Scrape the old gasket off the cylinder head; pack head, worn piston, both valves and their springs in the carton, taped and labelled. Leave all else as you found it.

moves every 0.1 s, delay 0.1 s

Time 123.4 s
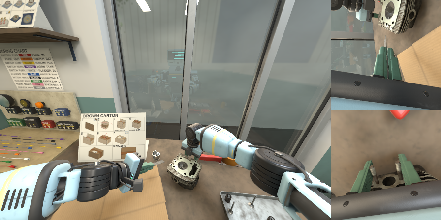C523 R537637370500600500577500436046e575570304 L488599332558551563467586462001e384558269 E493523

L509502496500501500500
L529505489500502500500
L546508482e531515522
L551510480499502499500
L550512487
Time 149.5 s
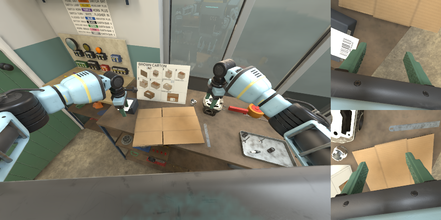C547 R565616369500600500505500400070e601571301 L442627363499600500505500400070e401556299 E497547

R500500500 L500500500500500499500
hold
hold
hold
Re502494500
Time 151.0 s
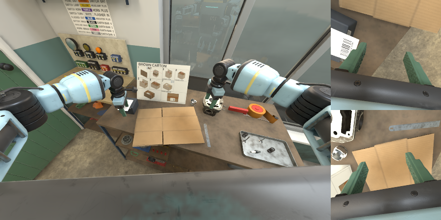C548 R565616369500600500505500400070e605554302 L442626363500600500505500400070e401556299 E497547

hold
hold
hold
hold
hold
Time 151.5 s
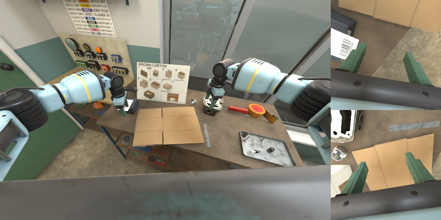C548 R565617369500600500505500400070e604551303 L442627364500600500505500400070e401556299 E497547

R501519498 L500519498
R503539496 L499538495
R504549495 L499548494500501501500e504522499
R504544497 L499541496e505517499
R504545495500501500500 L500525497
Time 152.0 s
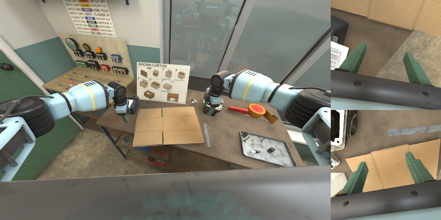C548 R567632367500600500505500400070e604557302 L442642361500600500504500400070e403562298 E497547

R503542495e494517499 L500508498
R502526497
R500509499
hold
hold
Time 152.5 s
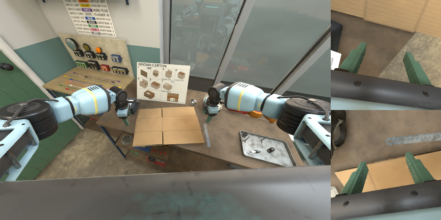C548 R568647366500600500504500400070e602565302 L442646361500600500504500400070e404565298 E497547

hold
hold
hold
R501499500 L500499501
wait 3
R497517501 L504517494
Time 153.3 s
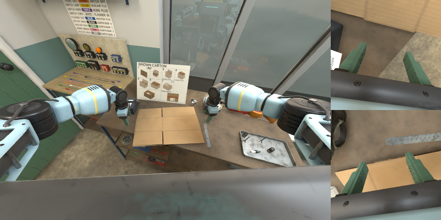C547 R568646366500600500504500400070e602565302 L442646361500600500504500400070e404565298 E497547

R494533501 L507533489
R494538500 L506537489
R496530501 L504527494501499500500
R495521500 L505517497
R493513499 L507510499
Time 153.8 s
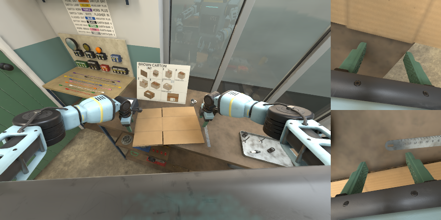C548 R565661366500600500504500400070e596573302 L445661357500600500505500400070e406572297 E497547

R490505500 L510503501
R489502499 L511502500
R492500499 L507500501
L505500500
hold
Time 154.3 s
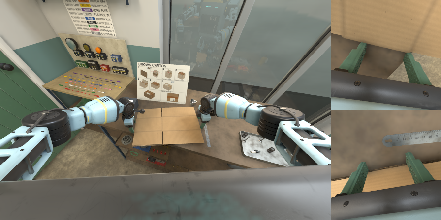C547 R562664366501600500504500400070e592575303 L448662358499600500505501400070e409574298 E497547

R495500500500500501500 L505500500500500499500
hold
R494499500
R492495500
R490490499 L506500500
R488487499
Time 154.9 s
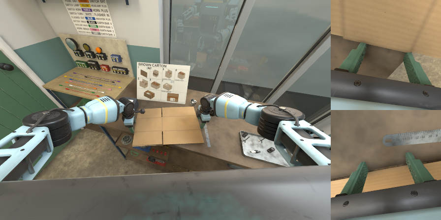C547 R562663366501600500504500400070e592575303 L448662357498600500504500400070e410574298 E497547

R487486500e501490503
R488484500
R490481500 L509500501
R493480499
R496479499
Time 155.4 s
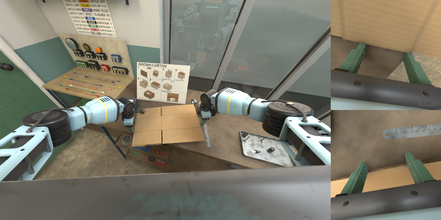C547 R561655366502600500504500400070e595570304 L447662357497600500504500400070e410574298 E497547

R497486500
hold
hold
hold
R490486499 L506500500501499495500
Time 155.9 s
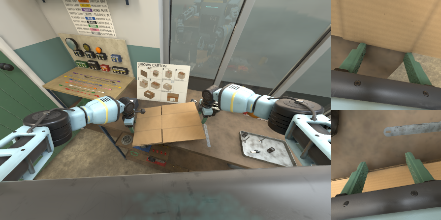C547 R561650366501600500504500400070e597567304 L448662357498600500504500400070e410574298 E497547

R484472499 L506499500501499491500
R477467499 L505499500501499489500
R472470498 L505498501501499488500
R467473497e491486507 L507497501501499486500e488502494
R462476497e487487508 L510496501501498485500
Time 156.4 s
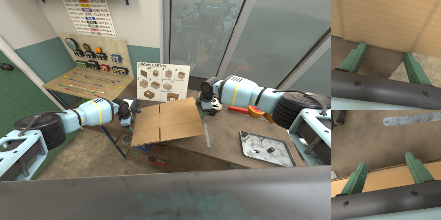C547 R556636366503600500504500400070e598561305 L446662357511599500504500400070e405576295 E497547

R457479497 L512496502502498484500
R454481497500500504500 L512495502502499483500
R464483498 L499498501501499485500
R463485497 L500498500501499486500
R461489497 L499498500501499486500
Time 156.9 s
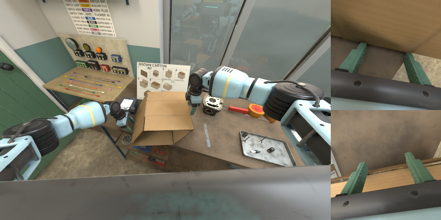C547 R537625365501600500504500400070e590556309 L447661357536593502504501400070e399579291 E497547

R459493498 L497498500501499487500
R457497498e467498508 L497499500500499489500
R457501498e465499506 L498499500500499491500
R459506498e464503504 L499499500500500493500
R460509498e463507502 L498499500501500495500
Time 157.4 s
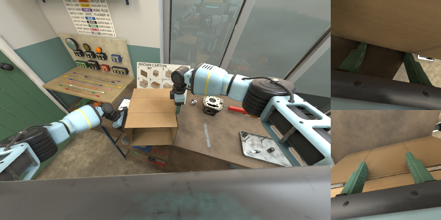C548 R515623364500600500504500400070e574555313 L446661357554584503505500400070e397583287 E497547

R460512498e461509500 L499500499500500496500
R465512498e465508499
R492503500e493501500 L501500501500499500500
R521495501e523496502 L503501500500499504500
R538490502500500501500 L504500500499500506500
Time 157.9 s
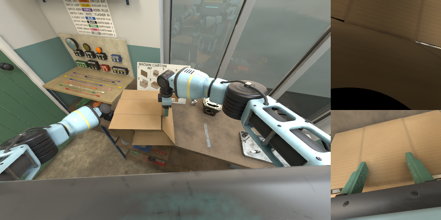C547 R504627363501600501504500400070e559558313 L446661357557582503505501400070e397585286 E497547

R540490501 L503499501499500506500
R539492502 L502501500499500506500
R539494502 L500501500500500506500
R539498502 L502501500500500507500
R540501502e529496494 L502501500499500508500
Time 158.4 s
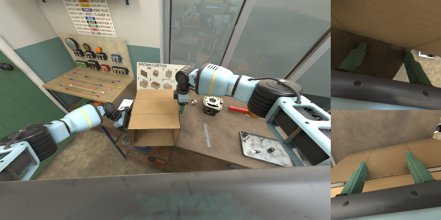C548 R525622364500600500504500400070e579555312 L447661357548588503505501400070e397582288 E497547

R540503501 L503500500499500509500
R539503502 L503500500499500509500
R538506502 L503501500499501511500e508490509
R538509502 L503501500499501513500
R538511501 L503501500499500514500
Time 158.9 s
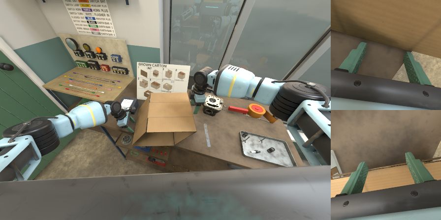C547 R546625365500600500504500400070e594555308 L448661357530595502504500400070e400578291 E497547

R535512501 L503501500499500514500
R521508501 L502500500499500510500
R507503501
hold
hold
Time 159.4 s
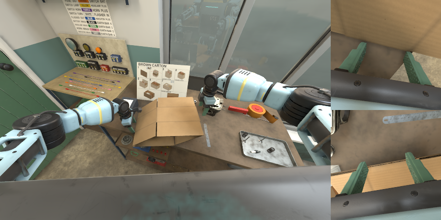C548 R557628365499600500504500400070e601557304 L449661357513599501505500400070e405575295 E497547

hold
hold
R502479498e505486499 L499480503500500506500
R502460496501501501497 L499461506500500511470
R499462491503509507500 L504458502505497508500e491470505
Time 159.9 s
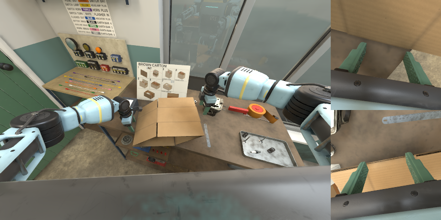C548 R558622365500600500504500400070e602555303 L449656358507600501505501400069e405573296 E497548

R494484483504518513497 L510473491510495502500e480478497
R489498479506525518500 L514483485514493498500
R486503478508528521497 L518486482517492496500
R486507476508529523500 L519490478518492495500
R486507476508530523497 L520490478518492495500
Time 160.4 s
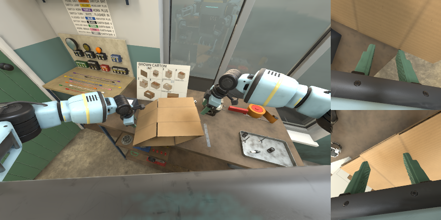C548 R553617355475595517464507407062e618554293 L455644352505597526516525404040e395563294 E497547

R488506478508529522500 L519490479517492495500
R488507479507527521497 L518490480516492495500
R489506480507526520500e517520471 L516490481516493495500
R491505480506525519497e512523473 L515491482515493496500
R492505481506524519500 L514492483515493496500
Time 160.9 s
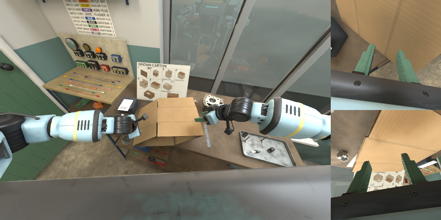C548 R547621344458577549421496439053e632562276 L464638341509583556533550420040e389567289 E497547

R493505482507523518497 L515491483515494496500
R493506482507524518500 L515492482515494497500
R493505481507525519497 L515490482516493497500
R493505480507526520500 L515490481516493496500
R494505479508528521497e484545481 L517489479517493496500e521525501
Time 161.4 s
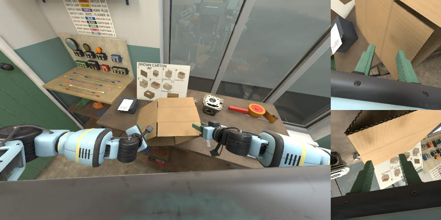C548 R542623333464555575407471477047e633578264 L472632331506563578547567443040e392578287 E497547

R495505477509530521500e477550480 L517488478518492496500e527526502
R495506476509531522496e469554477 L518487477519492495500e530528501
R495507475509531522500e462553474 L518486476519492495500e532530496
R497506481507523516500 L513490482514494497500e524525493
R498502491 L506496492507497499500
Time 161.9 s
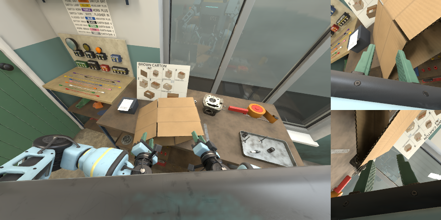C548 R539626320494533594425436517040e620604251 L481625318498534594561575474040e406593286 E497547

R500501499501502501500
R500501501 L500501501
hold
hold
hold
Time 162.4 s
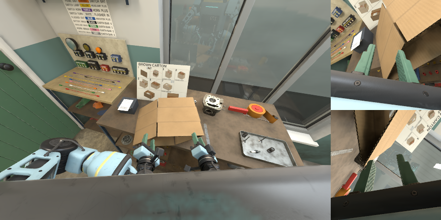C548 R539626319497531595428433519040e616608249 L482624318497531595562575478040e409596285 E497547

R499501500
hold
hold
R500504500501500500500 L500502500501500500500
R501520502509501500500 L500516501509500500500e501515488
R502537503517501500500 L500531502517501501500e503530475
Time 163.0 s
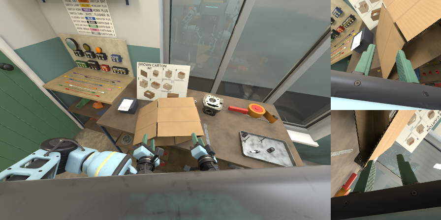C547 R539627319497530595428433519040e616609249 L482625318497530595562576478040e409596285 E497547

R502544502520500500500 L500536502520501501500e505534469
R501539504519499500500 L500532504519501501500e508529471
R500524514512499500500 L500520514512501501500
R499510525 L500510524
R499502531 L499502531
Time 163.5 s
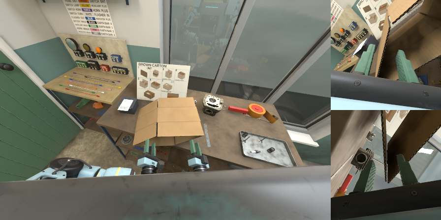C547 R540645323497500600428430498040e609615245 L482640321497501600561579502040e412609273 E497547

R500501532 L498502531
R500500531e494498518 L498500532
R499499529499500500494e494498518 L498499530500500499494
R500500519 L499500519
R500501506499500500494 L500501505500500500494
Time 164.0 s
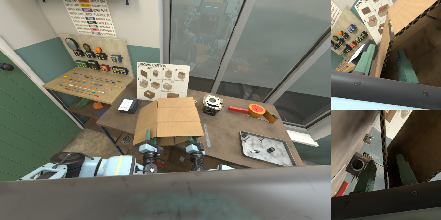C547 R539646340498499600428430498034e604615254 L482640338497500600561579502034e413606277 E497547

R500499500500500500500
R500499499500500500494 L500500499500500500494
L500500500
R500500500500500500494 L500500500500500500494
L500500500
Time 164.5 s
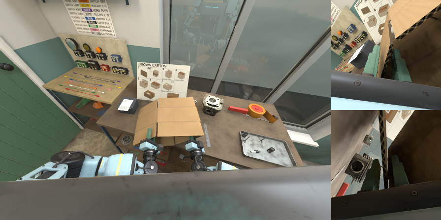C547 R539646341497500600428430498022e604615255 L482640339497500600562579502022e413606277 E497547

R500500500500500500494 L500500500500500500494
hold
R500500500500500500497 L500500500500500500497
hold
R500500500500500500497 L501501500499500500497
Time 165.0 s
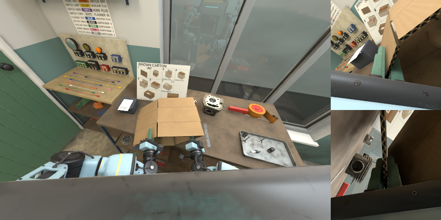C547 R539646341498500600428430498007e604615255 L482640340497499600562579503005e413606277 E497547

hold
hold
hold
hold
R498479500497499495500 L500481501495500492504e489490506
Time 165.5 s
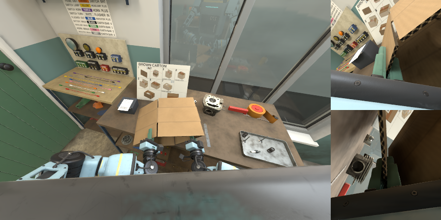C547 R539646341498500600429429499006e604615255 L482640340496499600561579503003e414606278 E497547

R497459501494499491500 L498460503492500485500e479483508
R496450502492499490504 L497449505491499484500e478480508
R495452503492498490504 L497451503492499484500e482483506
R494456506491494487500 L496455503490495483500e490487506
R493462508488489483504 L495462503488490482500e498493506
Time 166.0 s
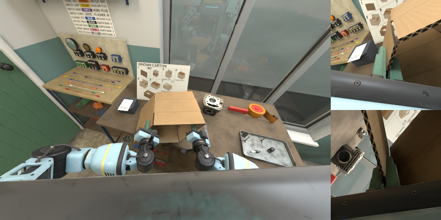C547 R539626342497516599420440507003e611610258 L479619341495515599580559495003e405599280 E497547

R492465509487486481500 L494466502486488480500e504496506
R491467509486485480500 L494468501485487479500e507497507
R491467509486485480500 L494468501485487480500
R491468508485484480500 L494468501485486479500
R492469507485484481500 L495469501485487479500
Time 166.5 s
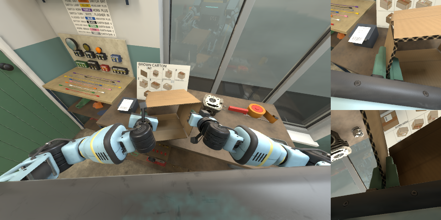C548 R536608347487546588403474499003e616594274 L474602341483545588596527505003e407596284 E497547

R492470507486484482500e496461533 L497470500485488480500e515491513
R492478505489487487500 L500478500489491484500e496464524
R492487504493490492500 L499487499493493489500e485453524
R491493502495491494500 L498492499494494492500e489469513
R492492502495492495500 L500492498495495492500e494480508
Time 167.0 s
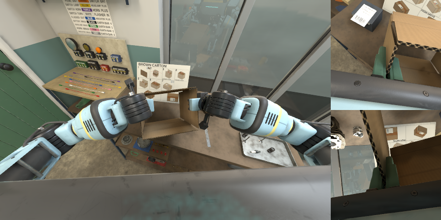C548 R534597351486567573402498482003e614577288 L471591341482567572598504521003e409584293 E497547

R493492503495492495500 L501492498495496492500e495482507
R491493505493490495500 L500493498493494491500e494479507
R487493511489485493500 L499494496490488488500e494469509
R482493515485480491500 L498495493486482486500e495465510
R479496517483477490500 L498498491484480486500e496471507
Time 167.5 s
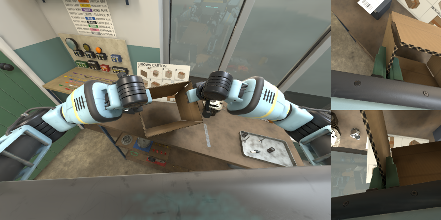C547 R531594356485580559407508465003e610571295 L469589339480580557592496538003e406572297 E497547

R478497517482477491500 L498499490484480486500e495476504
R478496517482477491500 L499498491485480485500e492477501
R478497516482477491500 L500499490485479485500e490478499
R477500516483479491500 L501501489486480486500e489483498
R476503515484482492500 L502504489488482487500e488489496
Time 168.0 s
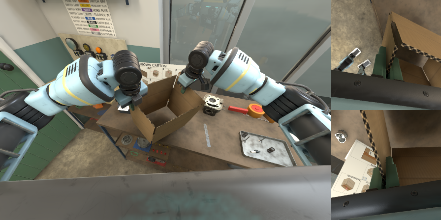C548 R523593366488596524429509430003e592559308 L466589333484596521571497571003e403558299 E497547

R475507513487486493500 L504508489490486489500e489494496
R475507511490490495500 L505508490493490490500e490496495
R475511509491492495500 L506511489494492491500e490503495
R479508507492493496500 L506508491496493492500e493506495
R487505502 L504505496
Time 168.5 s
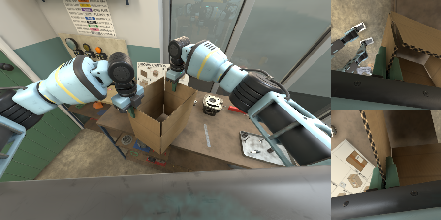C548 R512597374500600503445503417003e564552313 L468594326496600500555502583003e398555297 E497547

L503500501501498497500
hold
hold
B501501498
B504506488
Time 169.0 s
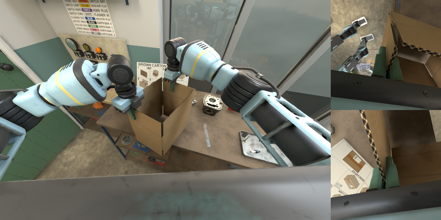C547 R511597375501600501446502416003e557551313 L468595325498600498554502584003e397556297 E497547

L501499503 B510513473
B516519457
B520525445
B523529436
B525531431
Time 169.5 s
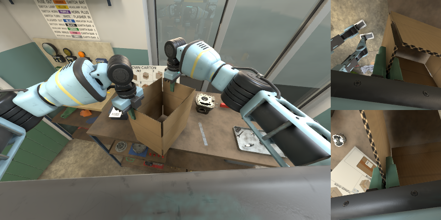C548 R511597375501600501446502416003e557551314 L468595325498600498554502584003e398556293 E497547

B526531431
B524528436
B521525443
B517520454
B511514469
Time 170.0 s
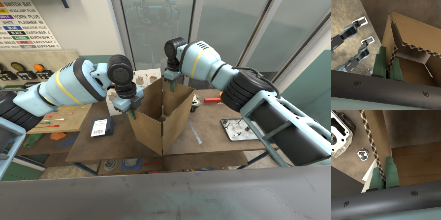C548 R511597375501600501446502416003e557551313 L468596325498600498554502584003e398556294 E497548

R497499496 B505507485
hold
hold
hold
hold
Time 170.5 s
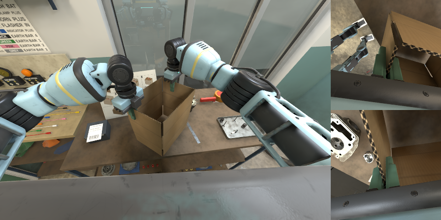C547 R511597375501600501446502416003e557551314 L468595325498600498554502584003e397556297 E497547

hold
hold
hold
R496506497498504502500 L504505505502504497500
R496512497497509503500 L505511508503508496500
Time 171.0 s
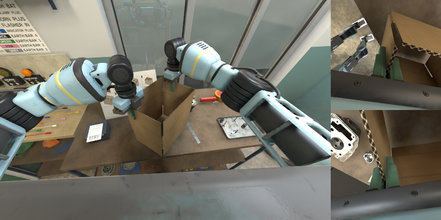C547 R511597375501600501446502416003e557551313 L468596325498600498555502584003e398556297 E497547

R495513497 L505513507
R495509496497502504527 L504509506503501497527
R494505495 L504504504503499497500
R495502496498499503500 L503500503
hold
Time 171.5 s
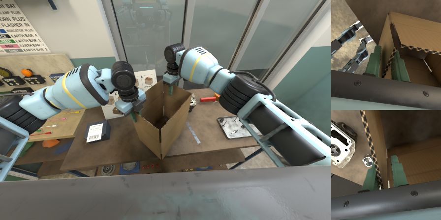C547 R510602374499600499439499421028e556554313 L470600327501600500561499580026e398559297 E497547

hold
hold
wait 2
R500499500
R501499500
hold
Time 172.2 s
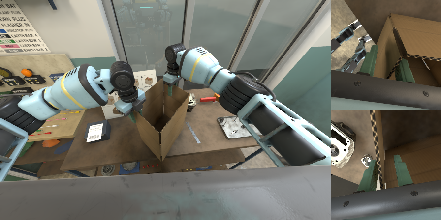C547 R510603374498600499440498420030e556554313 L470600327502600501560498580030e397559296 E497547

hold
hold
R500500500500500500494 L500500500500500500494
hold
R500500500500500500494
L500500500500500500494
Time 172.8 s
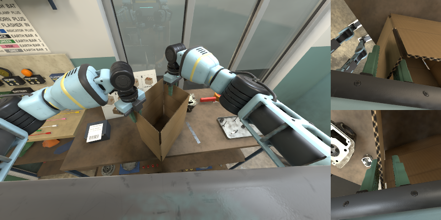C548 R510602374498600499440498420024e557554313 L470601327502600501560498580024e397559296 E497547

R500500500500500500494
L500500500500500500494
R499500500500500500495
L500500500500500500496
R499500499500500500497
